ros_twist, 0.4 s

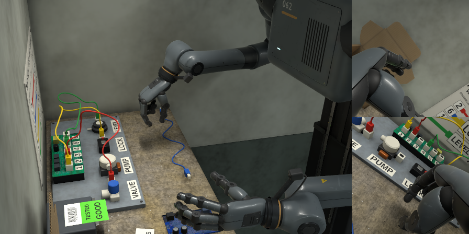R 356 -353 106, -10 5 -99, 99 -13 -10, 12, tips 17 26 124, 25 67 124, 6 43 75, -13 40 67. L 446 138 218, 47 -88 8, -88 -47 -4, 96, tips 17 13 122, 29 -106 123, 6 -107 125, -18 -107 121. Base. Camera 788 773 788, -36 -80 -49, -92 40 2

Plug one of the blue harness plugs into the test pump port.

right_twist: {linear: {x: -0.048, y: 0.134, z: -0.035}, angular: {x: 0.62, y: -0.16, z: -0.29}}
right_gripper: {position: 0.012}
right_thumb: {thumb_x: 0.000, thumb_y: 0.000, thumb_z: 0.000}
right_index: {index_x: 0.000, index_y: 0.000, index_z: 0.000}
right_middle: {middle_x: 0.000, middle_y: 0.000, middle_z: 0.000}
right_ring: {ring_x: 0.000, ring_y: 0.000, ring_z: 0.000}
left_twist: {linear: {x: 0.000, y: 0.000, z: 0.000}, angular: {x: 0.00, y: 0.00, z: 0.00}}
left_gripper: {position: 0.096}
left_thumb: {thumb_x: 0.000, thumb_y: 0.000, thumb_z: 0.000}
left_index: {index_x: 0.000, index_y: 0.000, index_z: 0.000}
left_middle: {middle_x: 0.000, middle_y: 0.000, middle_z: 0.000}
left_ring: {ring_x: 0.000, ring_y: 0.000, ring_z: 0.000}
cmd_vel: {linear: {x: 0.000, y: 0.000}, angular: {z: 0.000}}
